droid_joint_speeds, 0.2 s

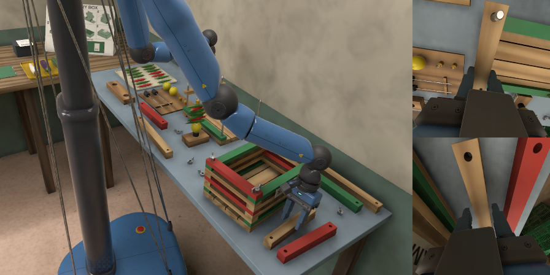R joints 29 25 47 -9 -80 -48, 454 -463 43, -19 -7 -98, 36 -93 0, 42. L joints 17 3 94 0 -98 -2, 441 324 131, 0 0 -100, 26 -97 0, 29. Torso joints 845. Base. Camera -110 -1096 843, 31 78 -55, 94 -34 7

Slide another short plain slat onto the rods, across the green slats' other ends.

[0.00, 0.07, -0.24, -0.01, 0.16, 0.03, 0.98, 0.00, 0.01, -0.48, 0.00, 0.47, 0.00, 1.00, 0.000, 0.000, 0.000, 0.00]
